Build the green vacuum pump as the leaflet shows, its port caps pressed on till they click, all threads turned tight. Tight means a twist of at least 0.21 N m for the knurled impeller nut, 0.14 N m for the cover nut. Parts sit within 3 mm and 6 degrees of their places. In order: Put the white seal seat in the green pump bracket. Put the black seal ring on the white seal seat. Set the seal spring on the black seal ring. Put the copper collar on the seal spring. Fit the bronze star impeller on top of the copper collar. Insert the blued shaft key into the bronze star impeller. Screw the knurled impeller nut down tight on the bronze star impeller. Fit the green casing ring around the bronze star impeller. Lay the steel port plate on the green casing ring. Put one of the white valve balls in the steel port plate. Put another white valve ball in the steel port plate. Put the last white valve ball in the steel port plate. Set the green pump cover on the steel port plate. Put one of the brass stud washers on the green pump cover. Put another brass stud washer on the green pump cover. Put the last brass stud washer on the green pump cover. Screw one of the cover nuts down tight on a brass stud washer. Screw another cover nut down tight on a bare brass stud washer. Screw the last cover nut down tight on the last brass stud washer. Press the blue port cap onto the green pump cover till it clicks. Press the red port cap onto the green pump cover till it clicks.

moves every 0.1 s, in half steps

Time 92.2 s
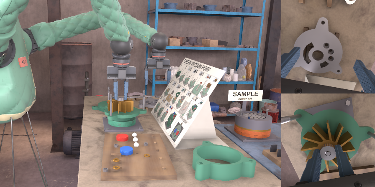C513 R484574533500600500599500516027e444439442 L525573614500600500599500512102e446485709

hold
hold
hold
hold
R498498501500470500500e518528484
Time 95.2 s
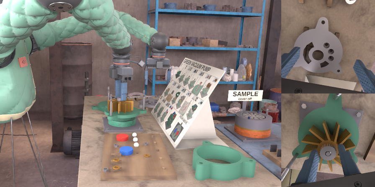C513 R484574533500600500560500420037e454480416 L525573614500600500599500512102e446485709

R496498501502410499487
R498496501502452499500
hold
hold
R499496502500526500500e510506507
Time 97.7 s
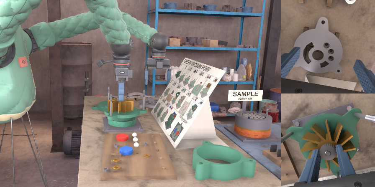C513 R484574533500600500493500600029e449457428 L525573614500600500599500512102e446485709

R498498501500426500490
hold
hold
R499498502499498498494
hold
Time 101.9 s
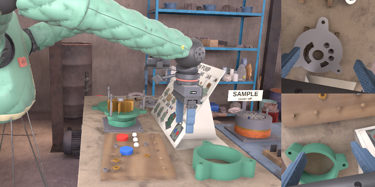C513 R539575454500600500482500598084e429484395 L525573614500600501599500512102e446485709

R596540510
R588538523
R570534526
R547530526
R524518520
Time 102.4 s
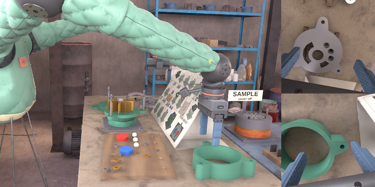C513 R557585458500600499482501598084e447484408 L525573614500600500599500512102e446485709

R508506512
hold
hold
R499512502e522504519
R499528502e529496529
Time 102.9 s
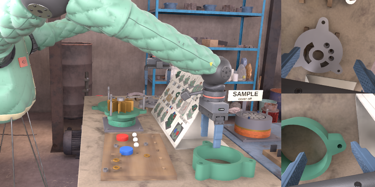C513 R558588459501600499482501598084e449484410 L524573614500600500599500512102e446485709

R497534503e531502528
R497532503e526514519
R496532501e527522515
R498528501e525520516
R498514501
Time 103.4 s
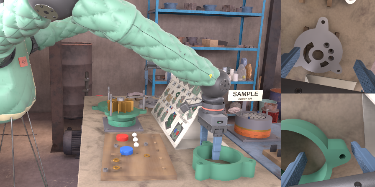C513 R558597459500600499482501598084e452484413 L525573614500600501599500512102e446485709

hold
hold
R496496501500500500460
R498496501500500500460
R498496501500500500460
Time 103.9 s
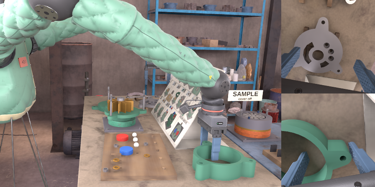C513 R558597460500600500482500598065e452485413 L525573614500600500599500512102e446485709

R499496502500500500460
R497496497500502500466
hold
hold
hold
hold
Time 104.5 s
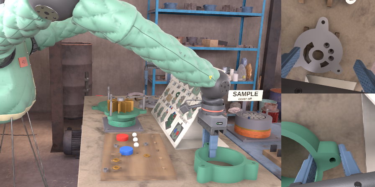C513 R558597460500600500483500599040e452485413 L525573614500600500599500512102e446485709

hold
R498482499
R498464499
R496432499
R488404501
R464372504489510497500
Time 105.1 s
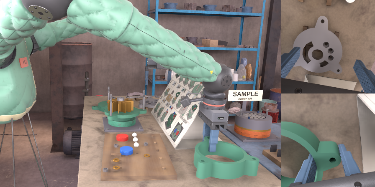C513 R557589459499600505484495599040e448483410 L525573614500600501599500512102e446485709

R438370508489520497500
R421382506489528497500
R412400505491528498500
R409408501492530500500
R405412502492530500500
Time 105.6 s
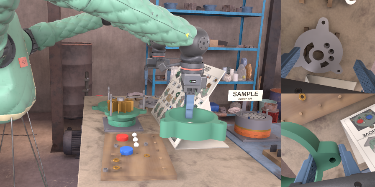C513 R537565460500600504509496599040e429473400 L524573614500600500599500512102e446485709

R401420504490530501500
R394430508490532501500
R391448513490534501500e448494478
R399468519490532501500e463496486
R421482537490532503500e491478507
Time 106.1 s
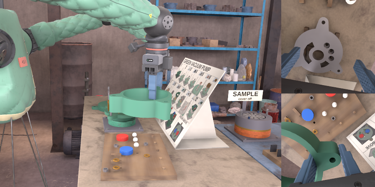C513 R512554463501600503540497592040e409474389 L524573614500600500599500512102e446485709

R446484557491534505500e520452532
R468484578491534505500e548428557
R480484591489536505500
R490482603489538505500
R494482610490538507500
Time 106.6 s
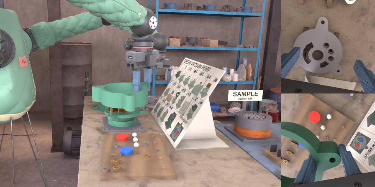C513 R504554483502600503569496572040e414462398 L525573614500600500599500512102e446485709

R498482615491536507500
R499484619491536507500
R498486617492536509500e596452610
R498486617492536509500e604496587
R500486615494536508500e606530565
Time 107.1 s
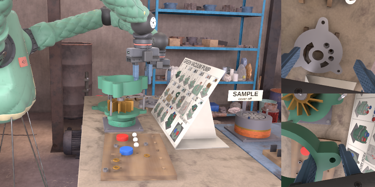C513 R505554513502600501590497543040e432448419 L525573614500600500599500512102e446485709

R499486611496534507500e605542561
R497488597496532509500e594538560
R497490576496526509500e572516562
R496498551496514507500
R495504533496504507500
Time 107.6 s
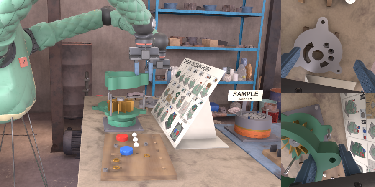C513 R506555535503600500598497517040e448452431 L525573614500600500599500512102e446485709

R494500514
R495490504499500511500
hold
R496486499498500513500
R494486502496500514500
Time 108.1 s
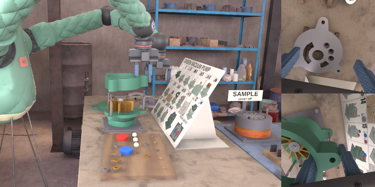C513 R506556536502600501598498518040e449452432 L525573614500600500599500512102e446485709

R494486502496500514500
hold
hold
R496486499497502511500
hold
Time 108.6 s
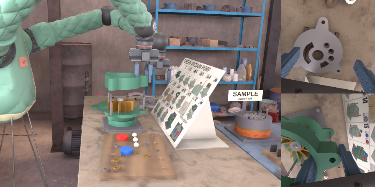C513 R506556536500600499599501517040e450452433 L525573614500600500599500512102e446485709

R496488501
R496494501499500511500
R494496502
R496498499
R496494499
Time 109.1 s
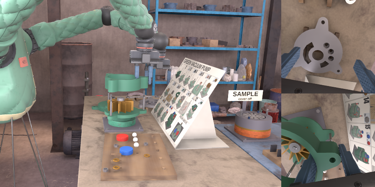C513 R506559536499600500599501517040e451453433 L525573614500600500599500512102e446485709

hold
hold
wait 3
R492486500
hold
hold
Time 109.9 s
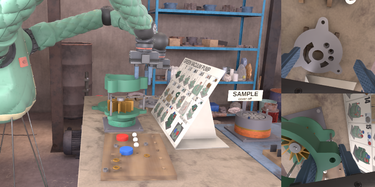C513 R505559536499600500598501517040e451453433 L525573614500600500599500512102e446485709

R496486499
hold
R496488499
R496490499
R494494500
R494496500
R494498500
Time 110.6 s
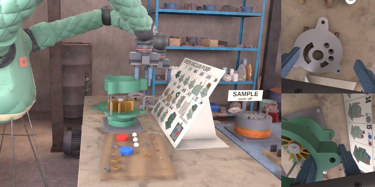C513 R505560536499600500599501517040e451453434 L525573614500600500599500512102e446485709

R496498499
R496498499
R496498501
R494494502
hold
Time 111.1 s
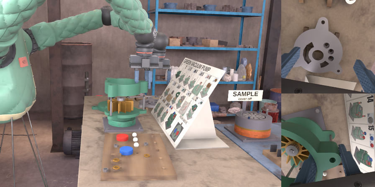C513 R506563536499600500599501517040e452454434 L525573614500600500599500512102e446485709

R494486500
hold
hold
R496494499
R496504499
R496512501e526520509
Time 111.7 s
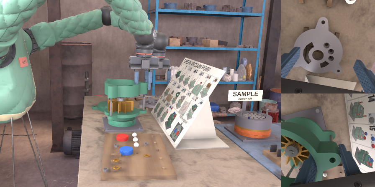C513 R505564536499600500599501517040e453454434 L525573614500600500599500512102e446485709

R494514502e527524509
R494514500
R494514500
R494514500
R494514500
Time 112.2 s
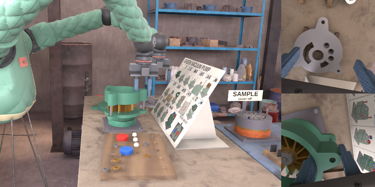C513 R505572536499600500599501517040e456457435 L525573614500600500599500512102e446485709

R496512499
R496512499
R496512499
R494514500
R494510500
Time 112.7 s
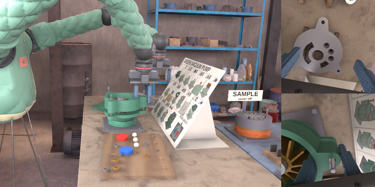C513 R505579536499600500599501517040e458459437 L525573614500600500599500512102e446485709

R496502499
R496496499e518518505
R496496499e518520505
R496496499e519518507
Re517514508
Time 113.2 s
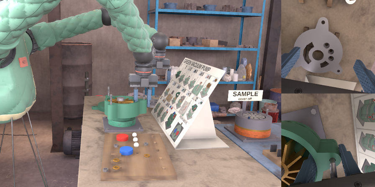C513 R505582536499600500599501517040e460461437 L525573614500600500599500512102e446485709

hold
hold
R498486501
hold
hold
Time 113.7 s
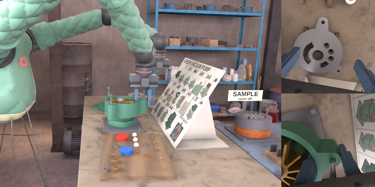C513 R506582536499600500599501517040e460461438 L525573614500600500599500512102e446485709

hold
hold
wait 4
R496496501500500500510
R496496501500500500507
hold
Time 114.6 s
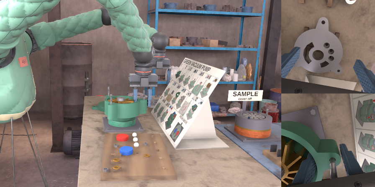C513 R505581536500600500599500517047e460460438 L524573614500600500599500512102e446485709

hold
L499504496
L499520484
R498490499 L501540468
R496466499 L502556458
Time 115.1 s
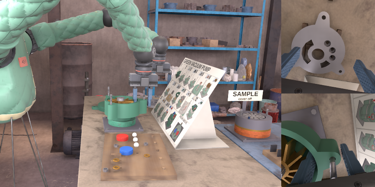C513 R505580536499600500599501517047e460461438 L525579610500600500599500512102e449487706

R496436499 L502560458
R496408499 L501552468
R496400501e474478489 L497536484
R497412503e481484493 L496516495
R496438501e493492498
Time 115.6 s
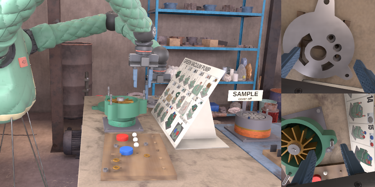C513 R505560536499600500599501517047e452454434 L525590604500600500599500512102e455493701

R498468501
hold
hold
hold
hold
hold
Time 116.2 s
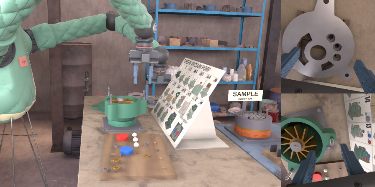C513 R505558536499600500599501517047e450453433 L526590604500600500599500512102e455492701

R499496502
L499496502
R501496502
hold
hold
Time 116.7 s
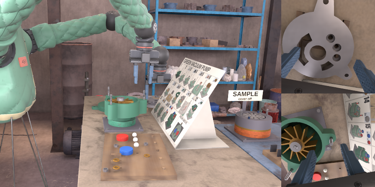C513 R505558536499600500599501517047e451453433 L526589605500600500599500512102e455492701

R496496501 L498510501
L498522501
L498530501
L498524501
hold
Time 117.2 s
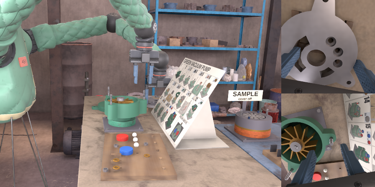C513 R505558536499600500599501517047e450452433 L526595604500600500599500512102e456495701

L498502501499500498483
hold
hold
hold
R497496497500498500481
R492496471500490500500
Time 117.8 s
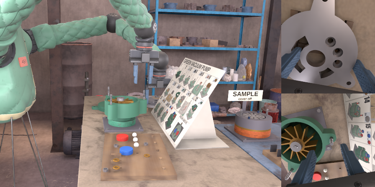C513 R505557536499600500598501517040e450453433 L526596604500600500599500512098e456495701

R483494440500480500500 L496492501
R476492409500470500500e458540420 L496466499e500490494
R472490396500464500500e446552407 L495434497e494476495
R469488386499460498500e436558402 L488398489500506500500e490462495
R468488389499460498500e437558410 L477378478499514502500e491460492
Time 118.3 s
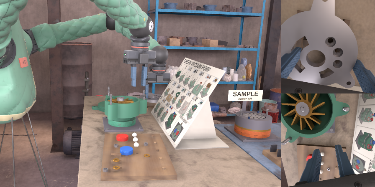C513 R500556514499600500591501542028e436462411 L525586604501600500599499511098e454490701

R470490388500460500500e433564413 L465380464501524502500e496458487
R472490389498460501500e431570418 L455392451501534502500e500464479
R474492389498462501500e429576427 L445412441500540500500e505470474
R474490389498462501500e425582428 L441416438498542501500e506472471
R472490387498460501500 L434428431499546502500e511474468
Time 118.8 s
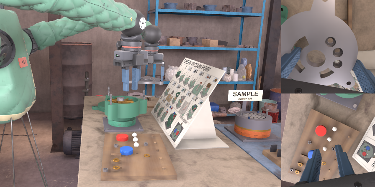C513 R494554485500600500571500571028e414482388 L514563591501600500598499481098e452479698

R470490390498460499500 L433444432501548502500e518482461
R470490390499462498500 L431464428501550502500e525492455
R471490394500464500500 L430476424501550502500e529498450
R477492413498470501500 L434486417501550502500e537502439
R484494438498478501500 L441488411500550500500e542504428
